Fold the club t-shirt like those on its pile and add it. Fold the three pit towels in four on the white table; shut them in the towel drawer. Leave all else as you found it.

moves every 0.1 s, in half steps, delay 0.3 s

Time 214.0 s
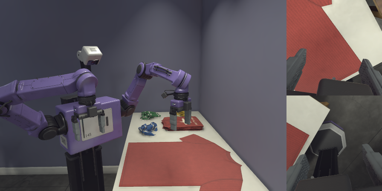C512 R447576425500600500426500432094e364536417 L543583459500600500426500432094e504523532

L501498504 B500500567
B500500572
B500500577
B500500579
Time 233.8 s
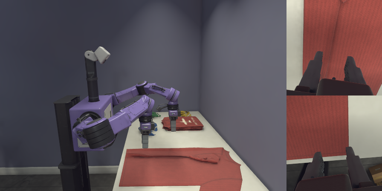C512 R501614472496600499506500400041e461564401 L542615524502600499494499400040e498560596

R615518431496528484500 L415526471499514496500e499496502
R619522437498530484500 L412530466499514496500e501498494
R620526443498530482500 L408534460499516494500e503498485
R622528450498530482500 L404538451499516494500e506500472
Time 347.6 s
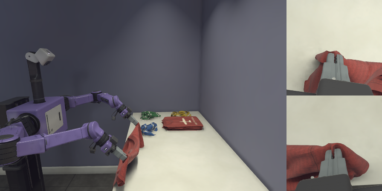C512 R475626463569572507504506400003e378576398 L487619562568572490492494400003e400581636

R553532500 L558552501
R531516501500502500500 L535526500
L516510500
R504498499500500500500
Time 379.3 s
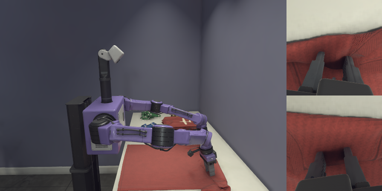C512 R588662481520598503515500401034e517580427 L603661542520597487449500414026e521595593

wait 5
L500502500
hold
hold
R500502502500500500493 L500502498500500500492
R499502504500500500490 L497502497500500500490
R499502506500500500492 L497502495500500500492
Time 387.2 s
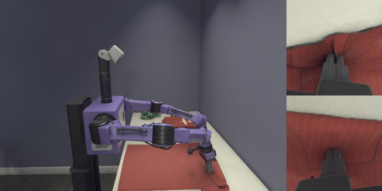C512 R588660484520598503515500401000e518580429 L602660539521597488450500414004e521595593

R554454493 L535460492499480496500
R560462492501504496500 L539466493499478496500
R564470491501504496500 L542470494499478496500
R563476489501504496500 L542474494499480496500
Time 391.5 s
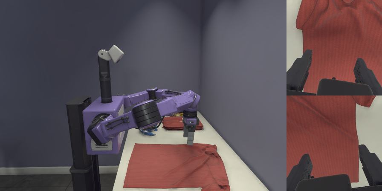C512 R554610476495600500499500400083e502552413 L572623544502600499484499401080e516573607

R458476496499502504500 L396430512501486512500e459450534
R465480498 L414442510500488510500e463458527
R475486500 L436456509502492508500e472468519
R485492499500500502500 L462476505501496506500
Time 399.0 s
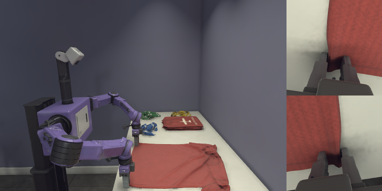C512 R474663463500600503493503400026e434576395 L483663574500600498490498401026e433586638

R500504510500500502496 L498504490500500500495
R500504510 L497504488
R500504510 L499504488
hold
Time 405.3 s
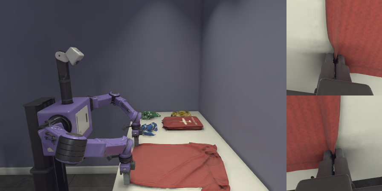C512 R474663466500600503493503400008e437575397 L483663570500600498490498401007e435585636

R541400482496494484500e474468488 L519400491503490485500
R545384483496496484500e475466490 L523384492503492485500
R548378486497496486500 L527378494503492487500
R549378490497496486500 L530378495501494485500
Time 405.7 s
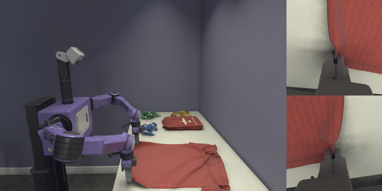C512 R478655465505600502495502400004e435573396 L484655569504600498493499400004e434585637

R549376497496496482500 L532376496500494484500
R549376499497498478500e486462503 L534376498499496478500
R549374499498500474500e486466503 L539374499500498475500
R549374499500500473500e486468503 L543374500500498473500
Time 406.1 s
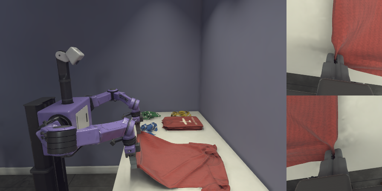C512 R486635462513599501498501400004e431567395 L489635568513599500497500400004e434578637

R549374499500500473500e490464509 L547374499500500473500
R547376499500500475500e493464512 L549374499500500475500
R547374499498500476500e493462514 L549374499500500475500
R547374499498500476500e495464515 L549374499500500475500
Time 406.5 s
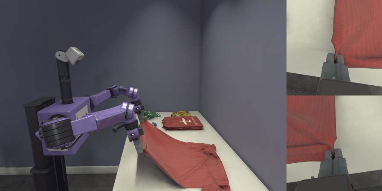C512 R494614462527596500498500400004e429560395 L495614568527596500498500400004e433571637

R545372500498500476500e498464519 L549374497498500476500
R545374498501500477500e498466519 L549374499498500476500
R545374498500500475500e501466520 L547374499500500475500
R545372498500500475500e501466522 L547372499500500475500
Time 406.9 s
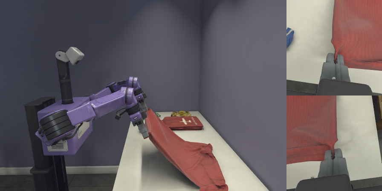C512 R501596462539592499499500400004e428554397 L503596568538592500498500400004e434565634

R543370500498500474500e504466526 L545370498500498475500
R541370500500500473500e505468528 L543370498500500473500
R541370500499500471500e505468528 L543370498499500471500
R541370499499500471500e503468530 L541368499499500469500
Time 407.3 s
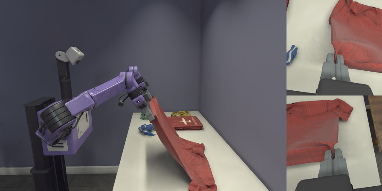C512 R510572462552585499499500400004e428548401 L512572567552585499498500400004e436558630

R541368499499502469500e505468532 L541368499499500469500
R539368499499502469500e506470534 L539368499499500469500
R539368499499500469500e508472535 L539368499499500469500
R539366499498500467500e509472537 L539368499499500469500
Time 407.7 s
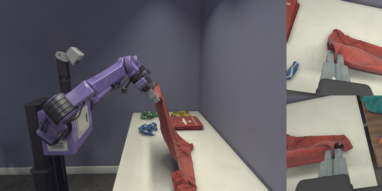C512 R517550462564576499499500400004e429543406 L519550567565576499498500400004e439552625

R539366499500500467500e510472541 L539366499500500467500
R537366499500500467500e508472543 L537366499500500467500
R534370498500500467500e509474545 L533368500500498467500
R527390500499500471500e507478539 L527392500499498471500
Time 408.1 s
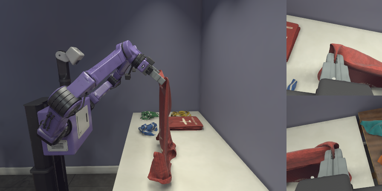C512 R524528462577564499498500400004e430538412 L526528567576565498498500400004e441546618

R518418500499500478500e507482531 L520418499499500478500
R510452500 L512452499
hold
R502492500
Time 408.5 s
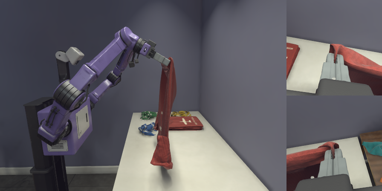C512 R529508462586551499499500400004e432533419 L531508567586551499498500400004e442540610

hold
hold
hold
hold
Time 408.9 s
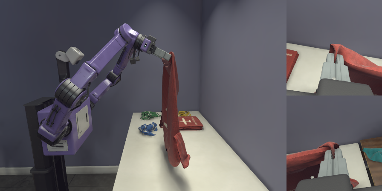C512 R530504462588547499499500400004e432532422 L532503567588547498498500400004e442538607

hold
R500498500 L498498500
R500488500e500490500 L498488500e502490500
R498474500e500474500 L498474500e502476500
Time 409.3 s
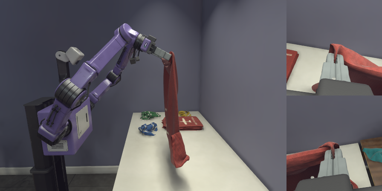C512 R530503462588547499499500400004e432532422 L532503567588547498498500400004e442538608

R498456500e500458502 L500456500e501458498
R498440500e499446506 L498442500e501446494
R498434500e500442508 L498434500e500440492
R498438500e499442504 L498438500e499442496
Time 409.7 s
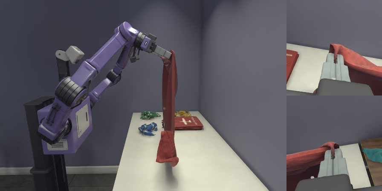C512 R530501462588547499499500400004e432530422 L532501567588547498498500400004e443537607

R500444498e500446500 L500442500e500444498
R500448498e500448498 L500446500e500446502
R500446498e500448500 L500446500e500446500
R500448500e500448498 L500448498e500448502
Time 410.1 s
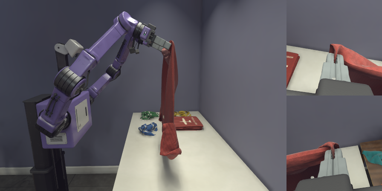C512 R530491462588547499499500400004e432521423 L532491567588548498498500400004e443528606

R498444500e500446500 L498446500e500446500
R498446500e500446500 L498446500e500446500
R500450500e500448498 L498450500e501450504
R500462500e500454490 L500462500e500456510
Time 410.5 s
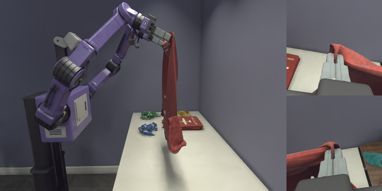C512 R530482462588547499499500400004e432512423 L532482567588547498498500400004e443519606

R500478500 L500478500
hold
hold
L500498500
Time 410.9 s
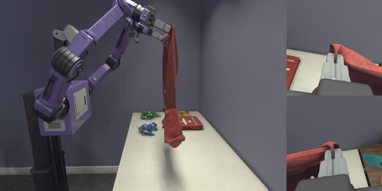C512 R530474462588547499499500400004e432504423 L532474567588547498498500400004e443510607

hold
hold
hold
hold
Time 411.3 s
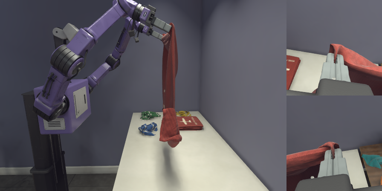C512 R530474462588547499499500400004e432502422 L532474567588547498498500400004e443509608

hold
hold
hold
hold
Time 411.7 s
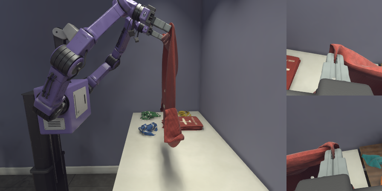C512 R530474462588547499499500400004e432502422 L532474567588547498498500400004e443509607

hold
hold
hold
hold
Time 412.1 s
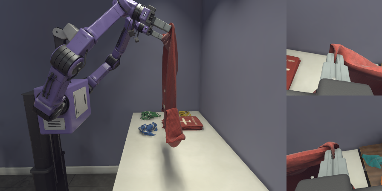C512 R530474462588547499499500400004e432502422 L532474567588547498498500400004e443509607

hold
hold
hold
hold
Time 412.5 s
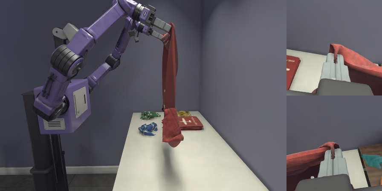C512 R530474462588547499499500400004e432502422 L532474567588547498498500400004e443509607

hold
hold
hold
hold
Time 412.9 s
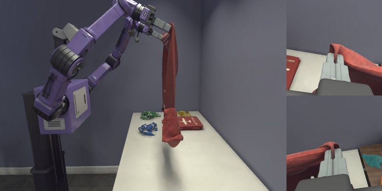C512 R530474462588547499499500400004e432502422 L532474567588547498498500400004e443509607

hold
hold
hold
B502500500
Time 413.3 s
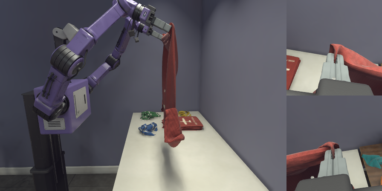C512 R530474462588547499499500400004e432502422 L532474567588547498498500400004e443509607

B509500500
B520500500
B532500500
B542500500
B551500500
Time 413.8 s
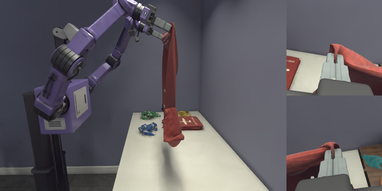C512 R531473462588547499499500400004e434502422 L533473567588547498498500400004e444509607

B558500500
B563500500
B565500500
B565500500
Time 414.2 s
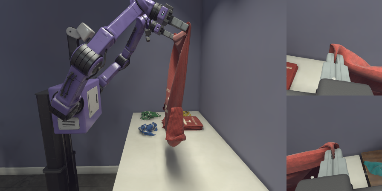C512 R552473461588547499499500400004e451502421 L554474566588547498498500400004e461509607

B563500500
B558500500
B552500500
B543500500
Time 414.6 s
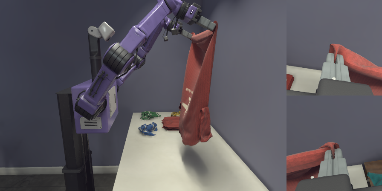C512 R580474460588547499499500400004e479502421 L582474565588547498498500400004e489509606

B533500500
B522500500
B510500500
hold
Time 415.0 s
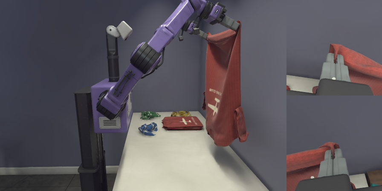C512 R603474460588548499499500400004e502502420 L605474565588548498498500400004e512509606

hold
B500500500
hold
R518506500 L518506500
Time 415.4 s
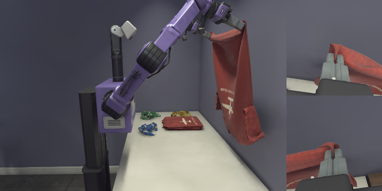C512 R606474460588547499499500400004e507502420 L608474565588548498498500400004e518509606

R531510499 L531510501
R545514500500500498500 L544514502500500498500
R557520499501502496500 L556520503499500494500
R568530500501502494500 L568528502501500494500
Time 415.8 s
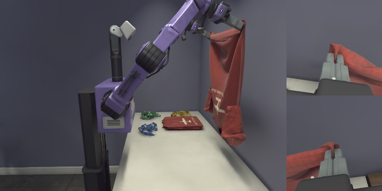C512 R606474460588547499499500400004e507502420 L608474565588547498498500400004e518509606

R574536501 L574536501501500494500e527522483
R576542498499500494500 L574542501501500494500e528526487
R571548497499500494500 L570546500499500494500e527528492
R563552497501500494500 L564550499499498494500e523528494
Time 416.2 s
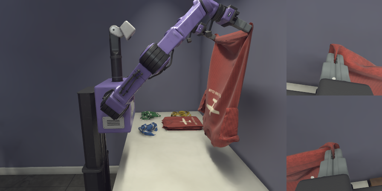C512 R616477460589546498498500400004e511503423 L618477565589546498498500400004e520510603

R555556497501500494500 L557556499501498494500e521530501
R549560499501500494500e525532492 L551562498501500494500e518534508
R547566499 L545566500
R539560499499500496500 L537560501499500496500
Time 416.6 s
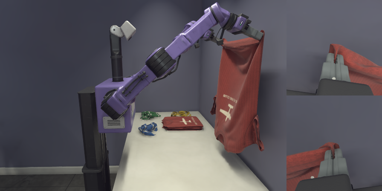C512 R628486460590543498498500400004e516507425 L630486565590543498498500400004e525514601

R527548500 L527548500
R512528499 L515530501
R502514500
hold
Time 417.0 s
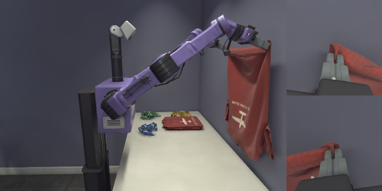C512 R636496459591541498498500400004e520512424 L638496565591541498498500400004e528520602

R498500500
hold
hold
hold
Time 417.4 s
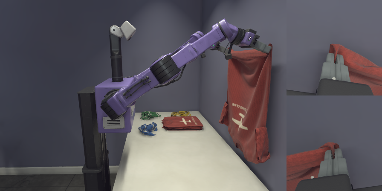C512 R636499459591541498498500400004e520513423 L639499565591540498498500400004e528521603

L498498499
L496496499
hold
L498496500
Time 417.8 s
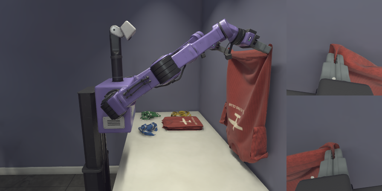C512 R637499460591541498498500400004e520513423 L639499565591541498498500400004e528521603

hold
hold
hold
hold
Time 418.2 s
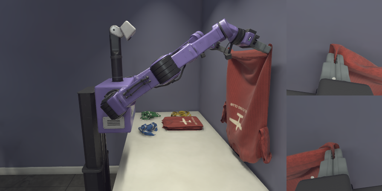C512 R637499460591541498498500400004e520513423 L639499565591541498498500400004e528521603

hold
hold
hold
hold
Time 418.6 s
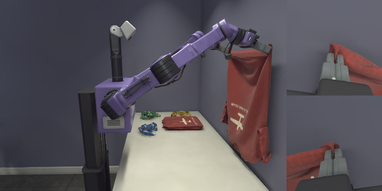C512 R637499460591541498498500400004e520513423 L639498565591541498498500400004e528521603

hold
hold
hold
hold
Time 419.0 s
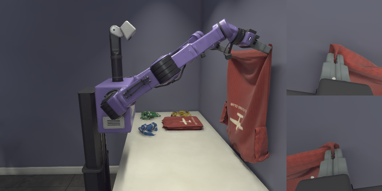C512 R637499460591541498498500400004e520513423 L639498565591541498498500400004e528521603

hold
hold
hold
hold
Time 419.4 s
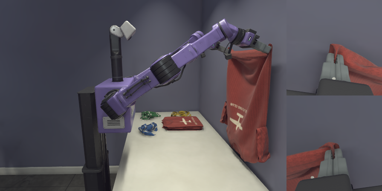C512 R637499460591541498498500400004e520513423 L639498565591541498498500400004e528521603

hold
hold
hold
hold
hold
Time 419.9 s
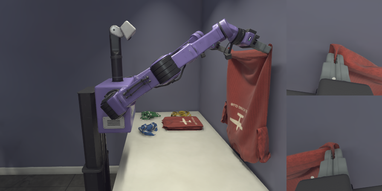C512 R637499460591541498498500400004e520513423 L639498565591541498498500400004e528521603

hold
hold
hold
hold
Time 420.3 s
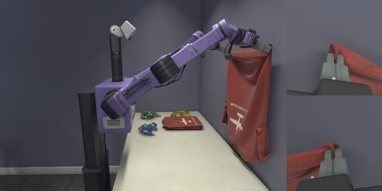C512 R637499460591541498498500400004e520513423 L639498565591541498498500400004e528521603

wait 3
R498516499 L498518500
R494534499500500502500 L494536501500500502500
R487560499501500506500 L488562501501500506500e496528534
R480576501502500508500e491520461 L480578501500500508500e493532541
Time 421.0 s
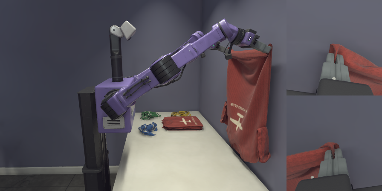C512 R637499460591541498498500400004e520513423 L639499565591541498498500400004e528521603

R467584500501500512500e487522456 L467588500501500512500e488534546
R455584500499500515500e483520455 L455586502499500515500e482528547
R441578502500500516500 L441580502500500516500e479524548
R431574502500500516500 L431572502500500516500
